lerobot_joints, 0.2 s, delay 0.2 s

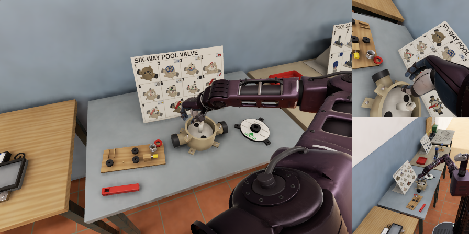R joints 43 89 -65 117 58 -39 35, 420 -349 966, 0 0 -100, 99 14 0, 21, tips 13 23 105, 21 56 106, 5 57 105, -8 34 55, -18 33 50. Torso joints 737. Base. Camera 112 -52 1456, 53 -40 -75, -61 -79 0
{"j1.pos": 43.1, "j2.pos": 89.1, "j3.pos": -64.6, "j4.pos": 117.4, "j5.pos": 57.7, "j6.pos": -38.5, "j7.pos": 34.9, "grip.pos": 26, "thumb_x.pos": 12.8, "thumb_y.pos": 23.2, "thumb_z.pos": 105.0, "index_x.pos": 20.5, "index_y.pos": 55.7, "index_z.pos": 106.2, "middle_x.pos": 5.5, "middle_y.pos": 57.3, "middle_z.pos": 105.4, "ring_x.pos": -8.3, "ring_y.pos": 33.7, "ring_z.pos": 55.5, "little_x.pos": -17.8, "little_y.pos": 33.3, "little_z.pos": 50.1, "t1.pos": 736.9, "forward.pos": 0.0, "left.pos": 0.0, "turn_left.pos": 0.0}

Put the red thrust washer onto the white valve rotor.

{"j1.pos": 41.8, "j2.pos": 72.4, "j3.pos": -63.9, "j4.pos": 117.3, "j5.pos": 37.8, "j6.pos": -53.5, "j7.pos": 56.0, "grip.pos": 65, "thumb_x.pos": 12.7, "thumb_y.pos": 6.1, "thumb_z.pos": 104.5, "index_x.pos": 20.1, "index_y.pos": 71.5, "index_z.pos": 105.9, "middle_x.pos": 5.5, "middle_y.pos": 71.4, "middle_z.pos": 105.4, "ring_x.pos": -8.5, "ring_y.pos": 33.4, "ring_z.pos": 55.0, "little_x.pos": -17.6, "little_y.pos": 33.3, "little_z.pos": 50.1, "t1.pos": 736.9, "forward.pos": 0.3, "left.pos": 0.0, "turn_left.pos": 0.0}
